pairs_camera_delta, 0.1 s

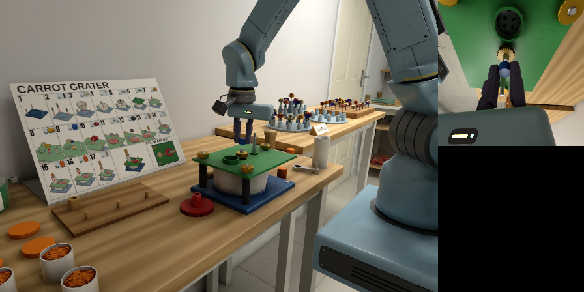R 51 -20 739, -3 96 27, -93 -12 35, 16. Camera 328, 2 -96 -28

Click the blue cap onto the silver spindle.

position x=-1 y=+4 z=+1 rotation rx=+0.3 ry=+0.1 rz=-0.4 grip=-7
